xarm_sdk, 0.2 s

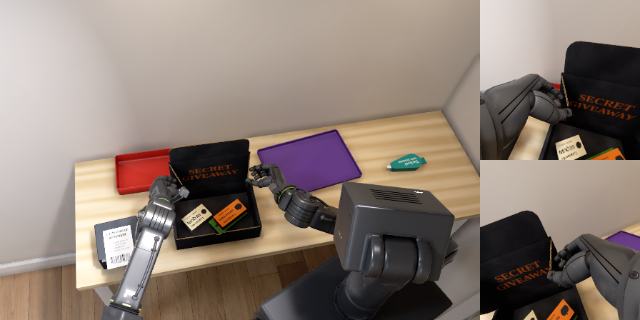R 498 -126 995, 68 52 -52, 61 -80 0, 20, tips 16 22 104, 17 57 108, 3 51 105, -10 48 102, -24 49 93. L 571 64 996, 13 -68 -72, -98 -19 0, 19, tips 17 -26 105, 14 -63 107, 3 -52 105, -11 -49 102, -23 -48 92. Base. Camera -7 291 2054, 45 -33 -83, -54 -84 4
right.set_servo_cartesian([497.8, -126.1, 994.6, -179.6, -58.7, 36.9])
right.set_gripper_position(206)
right.move_thumb(16.0, 22.0, 104.3)
right.move_index(17.0, 57.3, 107.8)
right.move_middle(3.5, 51.0, 105.0)
right.move_ring(-10.3, 48.1, 101.5)
right.move_little(-24.0, 48.9, 92.8)
left.set_servo_cartesian([570.7, 64.2, 995.6, 179.9, -43.7, -78.8])
left.set_gripper_position(198)
left.move_thumb(16.5, -26.3, 104.7)
left.move_index(14.2, -63.1, 106.6)
left.move_middle(3.2, -52.3, 105.1)
left.move_ring(-10.5, -49.4, 101.6)
left.move_little(-23.4, -48.5, 92.0)
base.move(0.0, 0.0, 0.0)

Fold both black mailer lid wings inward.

right.set_servo_cartesian([497.8, -131.9, 994.8, -178.5, -58.6, 43.5])
right.set_gripper_position(522)
right.move_thumb(11.5, 6.4, 103.9)
right.move_index(17.5, 74.1, 101.9)
right.move_middle(3.5, 66.0, 105.5)
right.move_ring(-10.3, 65.2, 101.9)
right.move_little(-23.9, 66.7, 92.2)
left.set_servo_cartesian([574.6, 67.6, 994.4, 178.8, -43.6, -85.9])
left.set_gripper_position(470)
left.move_thumb(11.6, -8.4, 104.2)
left.move_index(17.1, -69.2, 103.7)
left.move_middle(3.2, -62.8, 105.2)
left.move_ring(-10.5, -64.7, 102.2)
left.move_little(-23.5, -66.4, 92.1)
base.move(0.0, -0.1, 0.0)
